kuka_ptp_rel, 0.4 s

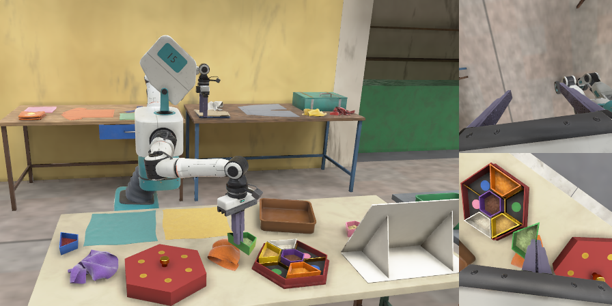R joints 77 102 -67 67 -87 98 30, 256 -724 920, 7 4 -100, -90 -43 -8, 2. L joints 10 122 4 93 123 -102 5, 333 496 1085, 0 0 -100, 0 -100 0, 128. Torso joints 284. Base. Camera -64 -1911 1606, 22 93 -30, 98 -22 4

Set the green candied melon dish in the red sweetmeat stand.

R: PTP_REL {A1 -0.48, A2 -7.17, A3 6.10, A4 -18.29, A5 -7.46, A6 2.76, A7 -15.38}
R: GRIP(1.0)
L: PTP_REL {A1 0.15, A2 -0.06, A3 -0.09, A4 0.03, A5 -0.04, A6 -0.04, A7 -0.02}
